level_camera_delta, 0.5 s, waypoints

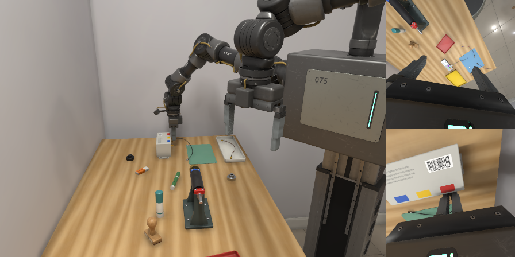R -100 581 1393, -1 100 2, -8 -2 100, 7. L 127 248 599, 0 100 0, 71 0 -71, 110. Base. Camera 635, 0 36 93, 100 0 0

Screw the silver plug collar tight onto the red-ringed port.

R500502501474500497512 L499500500500500500500 B500500499
